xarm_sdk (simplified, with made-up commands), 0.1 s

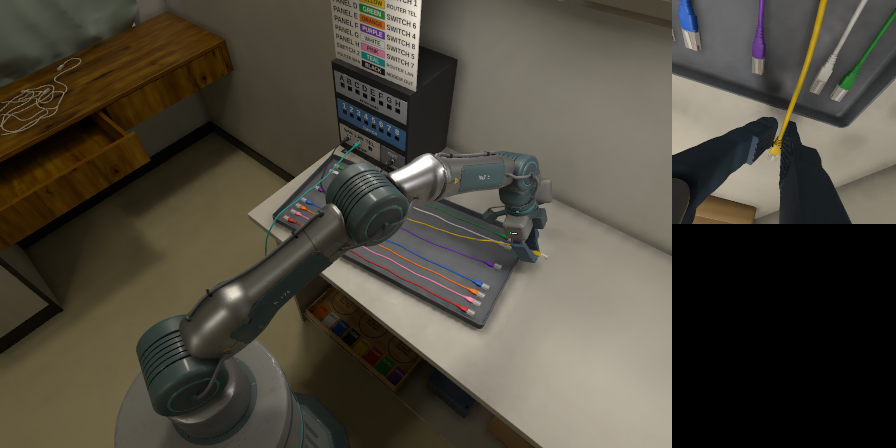R 761 -280 805, 8 -38 -92, 98 20 0, 10. Base. Camera 61 -424 1681, 40 50 -77, 70 -71 -9
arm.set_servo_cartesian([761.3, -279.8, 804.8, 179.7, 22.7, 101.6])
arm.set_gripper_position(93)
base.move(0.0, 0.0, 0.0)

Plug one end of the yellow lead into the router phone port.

arm.set_servo_cartesian([756.8, -273.0, 844.9, 179.8, 22.9, 101.9])
arm.set_gripper_position(0)
